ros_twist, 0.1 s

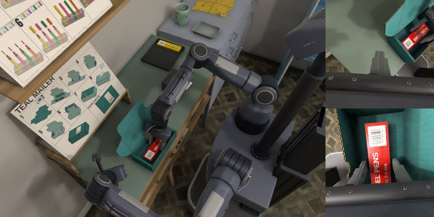R 407 195 882, 1 26 -97, 100 -6 0, 54. L 464 406 990, 26 -53 -81, -74 -65 19, 0. Base. Camera 100 599 1928, 30 -47 -83, -87 -49 -4

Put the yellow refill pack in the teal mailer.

right_twist: {linear: {x: 0.006, y: 0.000, z: 0.031}, angular: {x: 0.00, y: 0.00, z: 0.00}}
right_gripper: {position: 0.054}
left_twist: {linear: {x: 0.000, y: 0.000, z: 0.000}, angular: {x: 0.00, y: 0.00, z: 0.00}}
left_gripper: {position: 0.000}
cmd_vel: {linear: {x: 0.000, y: 0.000}, angular: {z: 0.00}}
